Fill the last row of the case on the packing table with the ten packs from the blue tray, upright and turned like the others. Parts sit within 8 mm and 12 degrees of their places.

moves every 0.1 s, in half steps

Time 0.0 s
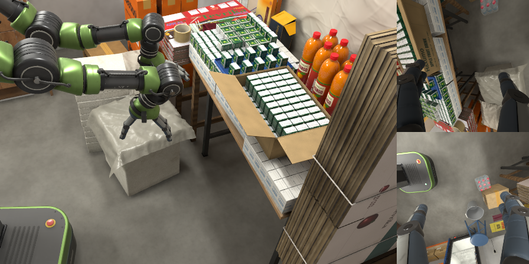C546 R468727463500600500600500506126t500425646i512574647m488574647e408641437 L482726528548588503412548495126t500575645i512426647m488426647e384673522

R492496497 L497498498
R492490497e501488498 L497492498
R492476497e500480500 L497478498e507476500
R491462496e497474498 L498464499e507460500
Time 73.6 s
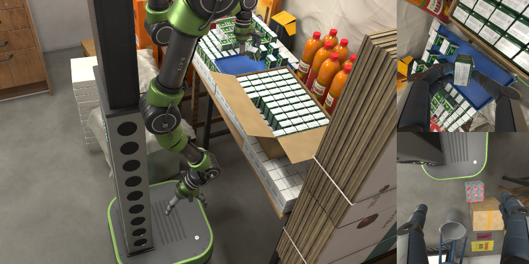C546 R503817455500600500595500532126t500425646i512574647m488574647e480685448 L567732593542588523449544426030t500524644i512478646m488477646e474690562

L505500388460448518500
L507498390463448521500
L507498390465446524500
L507498390468446524500
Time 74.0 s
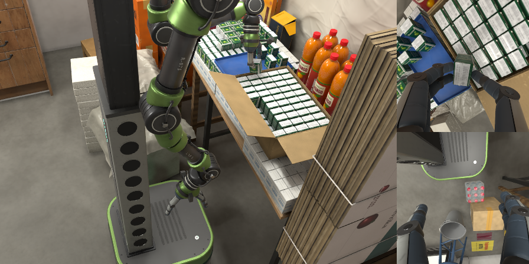C546 R503817455500600500595500532126t500425646i512574647m488574647e480685448 L568732573525596513473520406030t500524644i512477646m488477646e476690562

L507500387471444524500
L507502384474442525500
L506504380477440522500
L506504383479442518500
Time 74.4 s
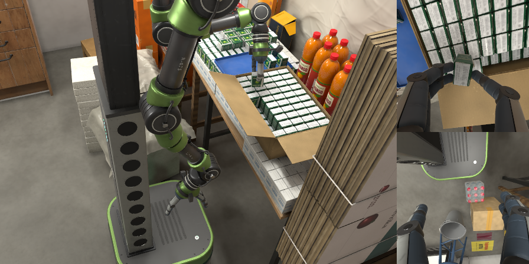C546 R503817455500600500595500532126t500425646i512574647m488574647e480685448 L569732552507600503507503400030t500524644i512477646m488477646e479690562

L503506401483450511500
L502504425487462506500
L501504457491478502500
hold
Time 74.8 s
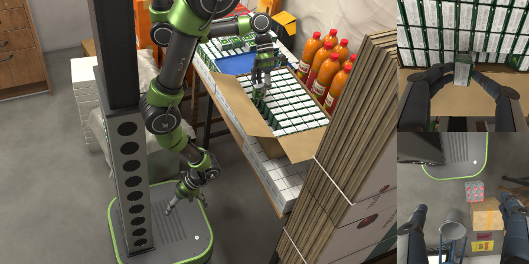C546 R503817455500600500595500532126t500425646i512574647m488574647e480685448 L569733537501600496532496405030t500524644i512477646m488477646e477690561

hold
hold
hold
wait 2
L498498501
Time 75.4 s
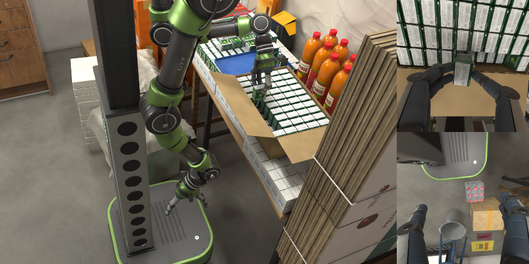C546 R503817455500600500595500532126t500425646i512574647m488574647e480685448 L569734537501600495533495406030t500524644i512477646m488477646e477690561

hold
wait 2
L500506497511496504500
L500514494521496509500
L502532493523496509500
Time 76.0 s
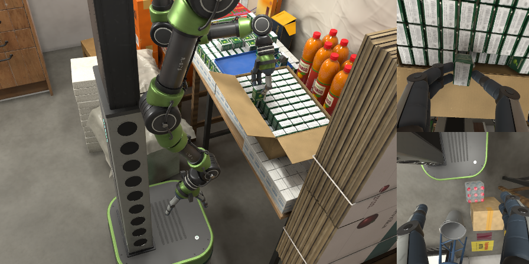C546 R503817455500600500595500532126t500425646i512574647m488574647e480685448 L569735537499600501535501406030t500524644i512477646m488477646e479690561

L501550492521498509500
L502564490522500508500
L504566486526500509500
L504556486529500510500
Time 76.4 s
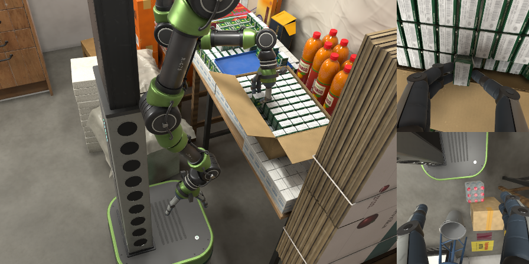C546 R503817455500600500595500532126t500425646i512574647m488574647e480685448 L570745535493599515535517408030t500524644i512477646m488477646e483689559

L504542486529500510500
L502524490521500506500
L500512494514500504500t500495499i500504499
Lt500498500i500502500m500502500
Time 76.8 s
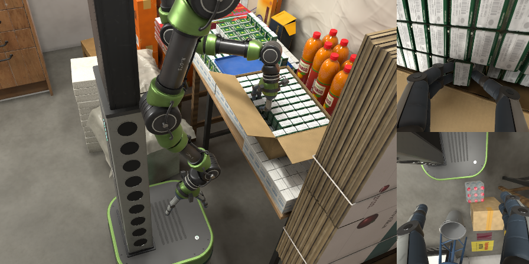C546 R503817455500600500595500532126t500425646i512574647m488574647e480685448 L571751534488595530533532411030t500524644i512477646m488477646e488688557

L497500500t500501500i500499500m500499500
Lt500502500i500498500m500498500
Lm500498500
Li500499500
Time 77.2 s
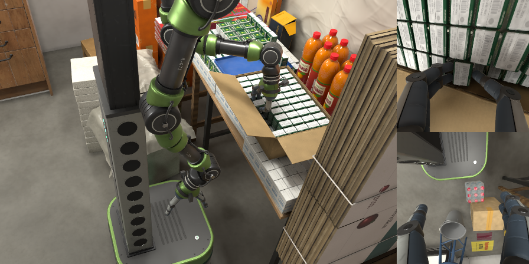C546 R503817455500600500595500532126t500425646i512574647m488574647e480685448 L570751534488594530533533412034t500526645i512475647m488475647e489688556

hold
L497490500
L498478501t500503500i500497500m500497500
L500452503500502500500t500506500i500493500m500494500
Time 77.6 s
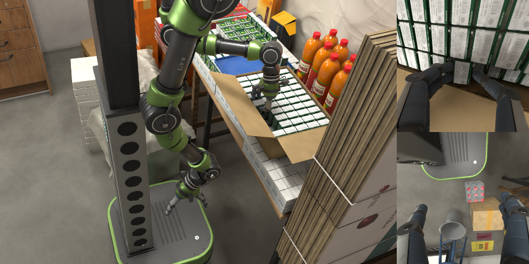C546 R503817455500600500595500532126t500425646i512574647m488574647e480685448 L570750534488594530533533412036t500527645i512474647m488474647e489688556

L502434512500506500500m500494500
L509438542502524499500t500504501
L516458578506544498500
L524480603507560496500
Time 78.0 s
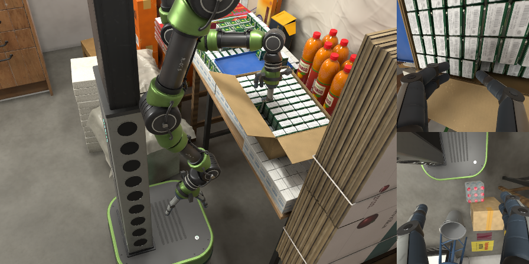C546 R503817455500600500595500532126t500425646i512574647m488574647e480685448 L572740540493594533522533408047t500533645i512468647m488468647e489688557

L526492612507564496500
L527498613506566498500
L526498612507566496500
L527498610507566496500
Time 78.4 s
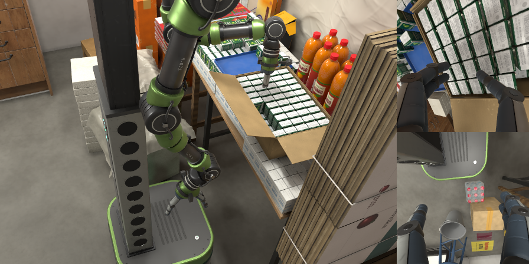C546 R503817455500600500595500532126t500425646i512574647m488574647e480685448 L578739561509593536484537408048t500533646i512468647m488468647e490688560

L526500612507564496500
L526500612507564496500
L526500612509564495500
L526500612509566495500
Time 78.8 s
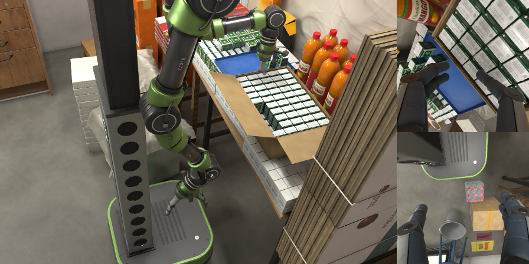C546 R503817455500600500595500532126t500425646i512574647m488574647e480685448 L583739581526591533451541423048t500533646i512468647m488468647e492688564

L527500613507566496500
L527506613509566498500
L526510609507564496500
L522514589507552496500
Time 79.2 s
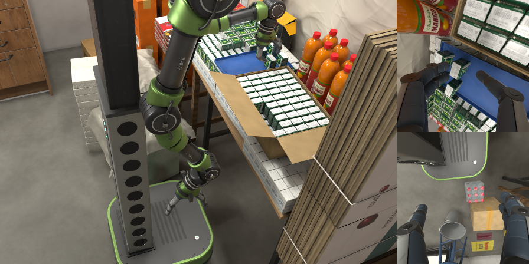C546 R503817455500600500595500532126t500425646i512574647m488574647e480685448 L589740602539589523426545451048t500533646i512468647m488468647e498686570

L516512565506538498500
L507506536504522499500
hold
L498498501
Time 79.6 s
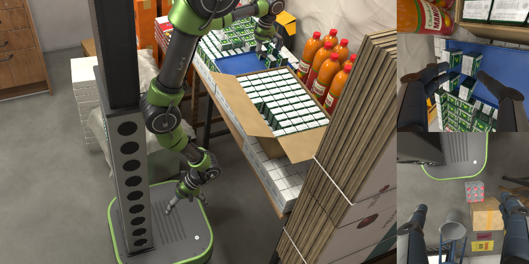C546 R503817455500600500595500532126t500425646i512574647m488574647e480685448 L591742610544588517419547466048t500533646i512468647m488468647e501684573

hold
hold
hold
hold
L499498498
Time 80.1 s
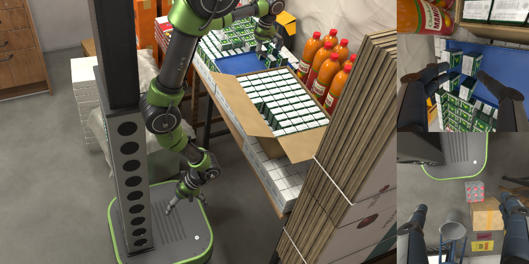C546 R503817455500600500595500532126t500425646i512574647m488574647e480685448 L591742610544588518419547466048t500533646i512468647m488468647e501684573

hold
hold
L502524499497500505500
L503548500495500512500
L503560500494500515500
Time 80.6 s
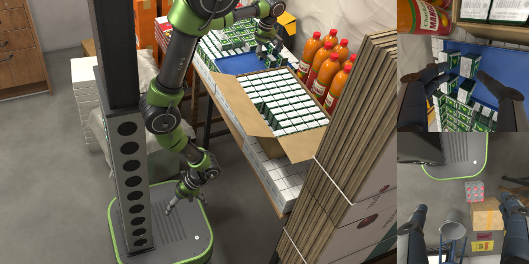C546 R502817455500600500595500532126t500425646i512574647m488574647e480685448 L591746610541590516417544465048t500533646i512468647m488468647e504683574

L501554502496500514500
L500538500
L499520498498500504500
L491504495
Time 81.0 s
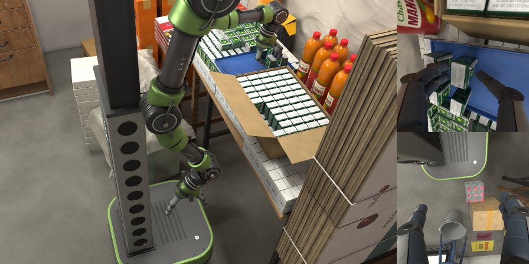C546 R503817455500600500595500532126t500425646i512574647m488574647e480685448 L592754610535593514415538465048t500533646i512468647m488468647e508681576

L485492494t500499500m500501500
L482486494t500495499i500503499m500503499
L484486493t500493498i500505499m500505499
L486486493t500492498i500507499m500507499
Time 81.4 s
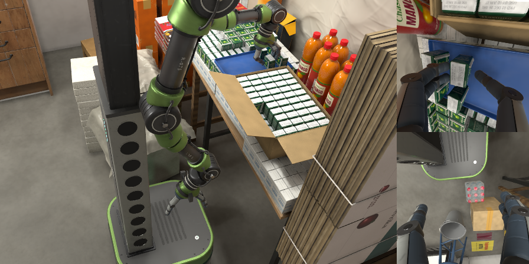C546 R503817455500600500595500532126t500425646i512574647m488574647e480685448 L589752609535593514414538464042t500529645i512470646m488470646e506683575

L488488495t500498501i500502501m500502501
L491492495t500498502i500503501m500504501
Lt500498501i500504500m500504500
Lt500495500i500505500m500505500
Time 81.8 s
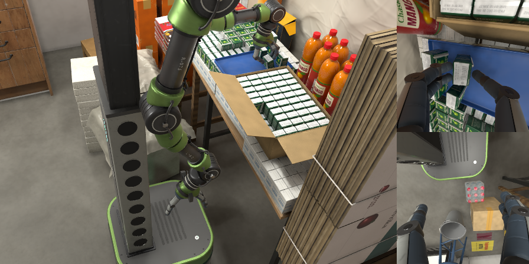C546 R503817455500600500595500532126t500425646i512574647m488574647e480685448 L588751609535593514414538464033t500525646i512475647m488475647e504683574

Lt500497500i500505500m500505500
Li500501500m500501500
Lt500495498i500503499m500504499
Lt500491497i500505498m500506498
L497494500i500506498m500507498
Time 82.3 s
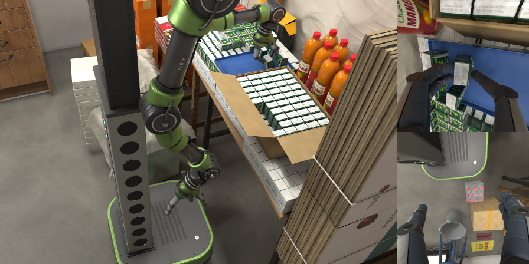C546 R503817455500600500595500532126t500425646i512574647m488574647e480685448 L588751609535593514414538464030t500523645i512476647m488476647e504683574

L497466500502500496500t500491497i500507498m500508497
L497432497504498489500m500508498
L493406480505490478500
L487402456504480471500
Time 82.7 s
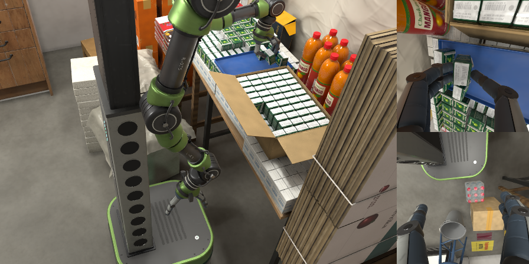C546 R503817455500600500595500532126t500425646i512574647m488574647e480685448 L588741608540590516418543463029t500522645i512476646m488477647e500685572

L481428427494464474500
L477462401482452484500
L478488390471446496500
L480498389465446506500
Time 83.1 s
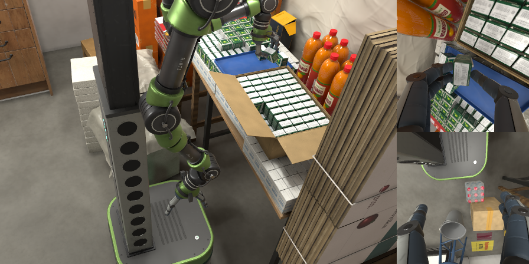C546 R502817455500600500595500532126t500425646i512574647m488574647e480685448 L585732592545587521436548440029t500522645i512476646m488477647e489688566

L480500392465446514500
L481500393466446518500
L481498393468446521500
L479498395471446524500
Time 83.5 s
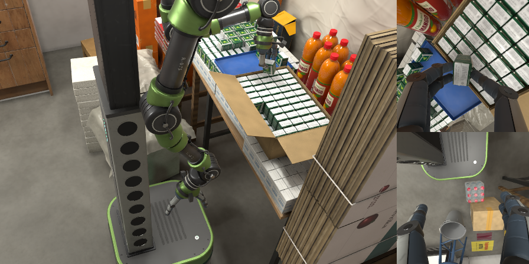C546 R503817455500600500595500532126t500425646i512574647m488574647e480685448 L581732573530594516458528414029t500522645i512476646m488477647e488688564

L479498395474446525500
L480500392475444523500
L480500389478442521500
L479500387479440518500
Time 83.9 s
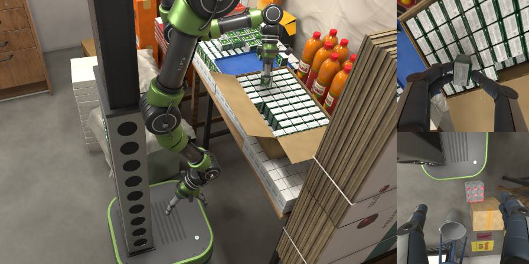C546 R503817455500600500595500532126t500425646i512574647m488574647e480685448 L577732553511599508488510401029t500522645i512476646m488477647e488689562

L476502387480438514500
L476504390481440508500
L478504406484450506500
L483504430487462503500
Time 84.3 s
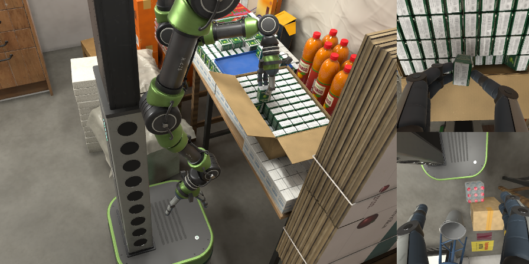C546 R503817455500600500595500532126t500425646i512574647m488574647e480685448 L573733533502600499524499403029t500522645i512476646m488477647e483689560

L492502462491478502500
L496500485
hold
hold
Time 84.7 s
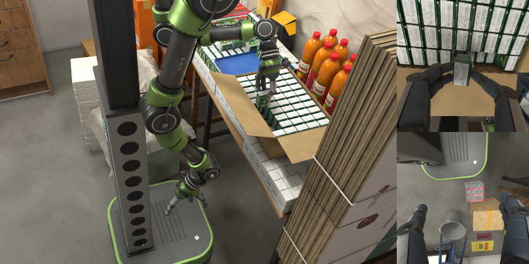C546 R503817455500600500595500532126t500425646i512574647m488574647e480685448 L572733528501600496533496406029t500522645i512476646m488477647e481689560

hold
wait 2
L497500503
hold
hold
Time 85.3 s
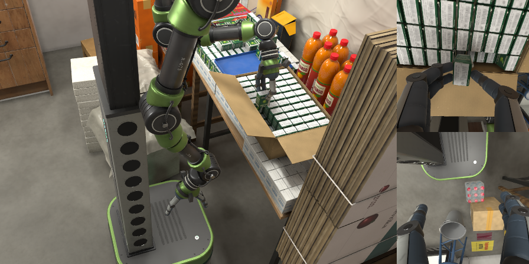C546 R503817455500600500595500532126t500425646i512574647m488574647e480685448 L572733528501600496533496406029t500522645i512476646m488477647e481689560

hold
L500504497511500504500t500493498i500507498
L503512495521500506500
L504532492522500508500
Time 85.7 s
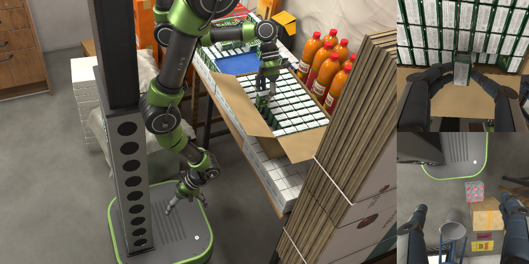C546 R503817455500600500595500532126t500425646i512574647m488574647e480685448 L572734528500600501533502406029t500523645i512476646m488477647e483689559

L502550490519500507500
L503564487521500509500
L503566487526500509500
L504556486529500510500
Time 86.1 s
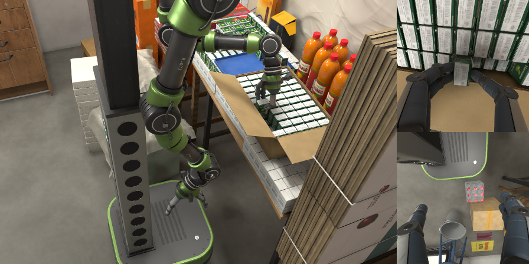C546 R503817455500600500595500532126t500425646i512574647m488574647e480685448 L573745527494599515533517407029t500523645i512476646m488477647e488689557

L503540487529500510500
L501524489521500506500
L499514493514500504500t500494499i500505499m500506498
Lt500498500i500502500m500502500
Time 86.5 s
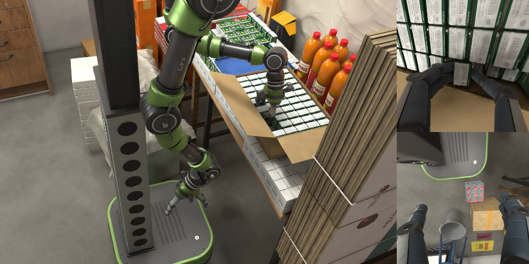C546 R503817455500600500595500532126t500425646i512574647m488574647e480685448 L574751525489595530532532411029t500523645i512476646m488477647e493687554

Lt500501500i500499500m500499500
Lt500502500i500498500m500498500
L498500501t500503500i500497500m500497500
hold
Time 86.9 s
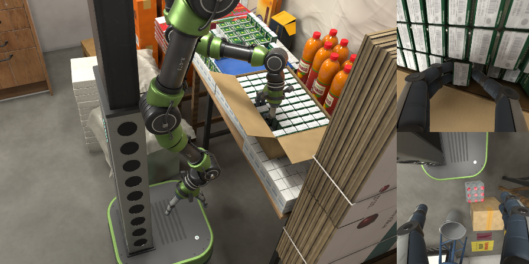C546 R503817455500600500595500532126t500425646i512574647m488574647e480685448 L574751525489595531532533411034t500525645i512474647m488474647e494687553

hold
Li500501500
hold
L498490501
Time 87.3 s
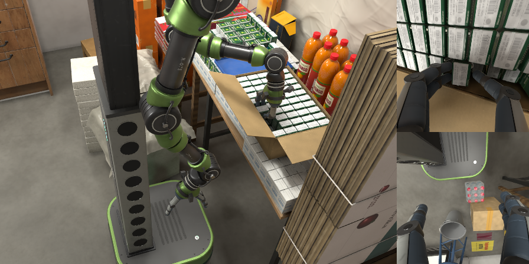C546 R503817455500600500595500532126t500425646i512574647m488574647e480685448 L574751525489595531532533411036t500527645i512473647m488473647e494687553

L498478501t500504500i500497500m500497500
L498452504500502500500t500506500i500495500m500495500
L499432517500508500500i500495500
L502438558503526497500t500503500
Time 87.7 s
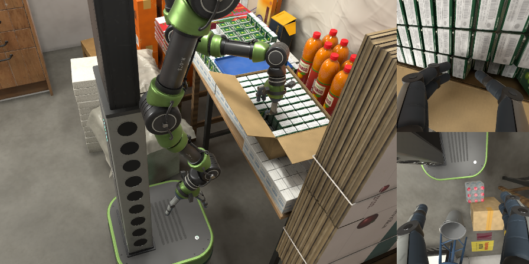C546 R503817455500600500595500532126t500425646i512574647m488574647e480685448 L574744526490595531530532410045t500531646i512470647m488469647e493687554

L506460607506546498500
L508482640507560496500t500501500
L510492651507564496500
L508498653507566496500
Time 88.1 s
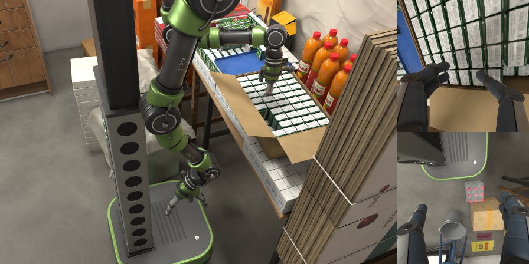C546 R503817455500600500595500532126t500425646i512574647m488574647e480685448 L576739548503594535501535406048t500533645i512468647m488468647e489688558

L509500654509566498500
L509500654509566498500
L509500654509566498500
L510500651509566495500
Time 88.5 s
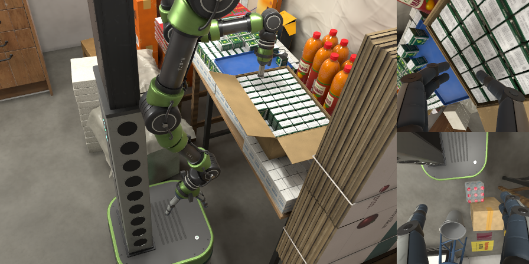C546 R503817455500600500595500532126t500425646i512574647m488574647e480685448 L578739576519592534464539415048t500533645i512468647m488468647e488688563

L509500654510566494500
L509500654510566494500
L509502654512566495500
L511506656510564497500
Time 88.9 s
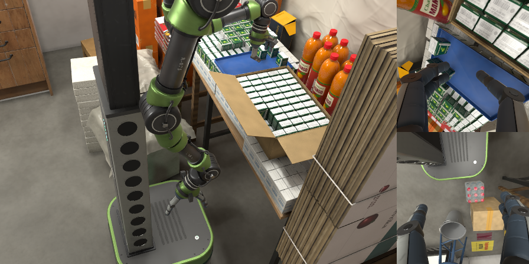C546 R503817455500600500595500532126t500425646i512574647m488574647e480685448 L581739603536589527435545439048t500533645i512468647m488468647e492688568

L511512650510562499500
L509514626508552501500
L506512594506540500500
L504506554504524499500
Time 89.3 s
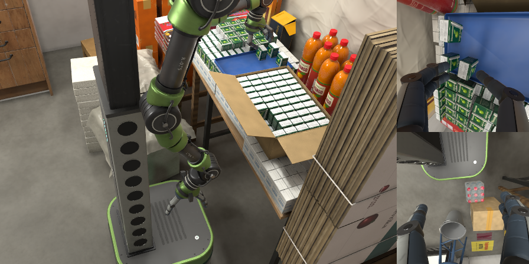C546 R503817455500600500595500532126t500425646i512574647m488574647e480685448 L583741626544588517419547466048t500533645i512468647m488468647e499685577

L501502523503510500500
hold
hold
hold
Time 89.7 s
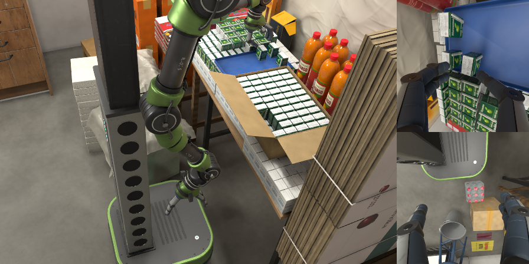C546 R503817455500600500595500532126t500425646i512574647m488574647e480685448 L583742629545588515417547470048t500533645i512468647m488468647e500684579

hold
hold
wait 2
L497498497
hold
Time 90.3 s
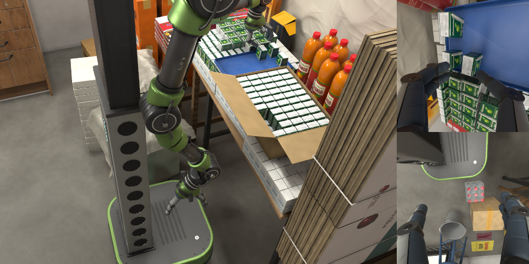C546 R503817455500600500595500532126t500425646i512574647m488574647e480685448 L583742629545588516417547470048t500533645i512468647m488468647e500684579

hold
hold
L501524502498500507500
L504548502496500514500
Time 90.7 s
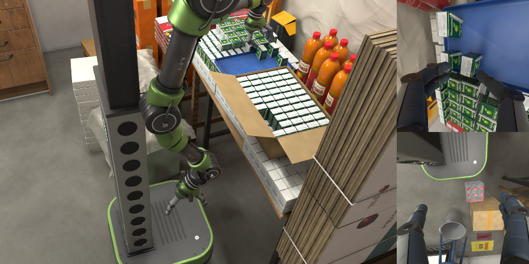C546 R503817455500600500595500532126t500425646i512574647m488574647e480685448 L583744629543589515416545470048t500533645i512468647m488468647e501684579

L504560502494500515500
L503554500496500514500
L500538500
L499520498498500504500
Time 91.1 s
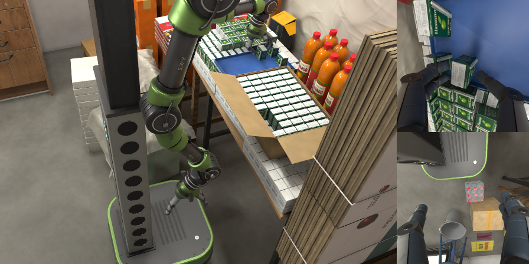C546 R503817455500600500595500532126t500425646i512574647m488574647e480685448 L584754630536593513413538469048t500533645i512468647m488468647e507681583

L492504496
L485492494t500499500i500501500m500501500
L481486493t500496499i500503499m500504499
L484484493t500493499i500505499m500506499
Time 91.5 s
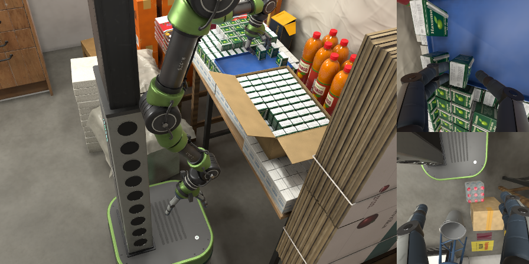C546 R503817455500600500595500532126t500425646i512574647m488574647e480685448 L582753629535593512413538469044t500531645i512470646m488470647e505681582

L488486495t500492499i500507499m500507499
L488490495t500495499i500505499
L490492498t500494499i500506500m500506499
Lt500494499i500506500m500506499
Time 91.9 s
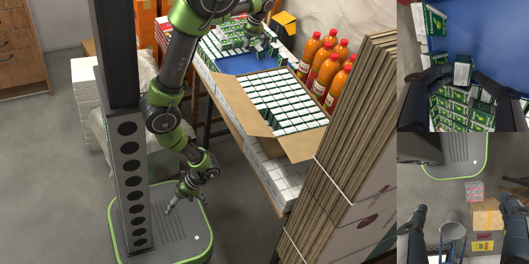C546 R503817455500600500595500532126t500425646i512574647m488574647e480685448 L580751628535593512413538468031t500524644i512476646m488476646e503682581

Lt500494499m500506499
L499492498t500494499i500506499m500506499
L499464498503500497500t500493499
L498430494505498491500m500506499
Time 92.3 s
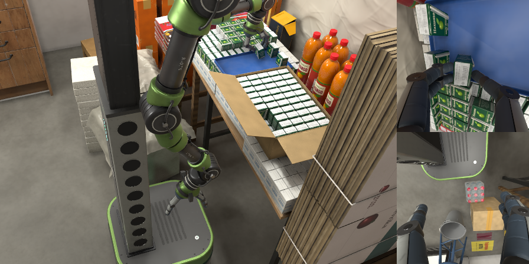C546 R503817455500600500595500532126t500425646i512574647m488574647e480685448 L580748628536592513413539469030t500524645i512477646m488477646e503683580

L496406470509490479500i500506499
L493404438508478469500t500493498
L491430396498462470500
L490464367485450479500
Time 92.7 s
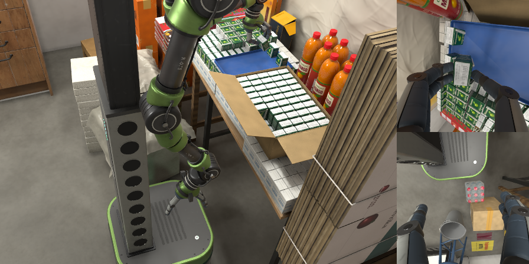C546 R503817455500600500595500532126t500425646i512574647m488574647e480685448 L580733619547586522424552460030t500523645i512477647m488477646e492687572

L492488350471444490500
L493498349463444497500
L494500353461446507500
L495500358459446513500
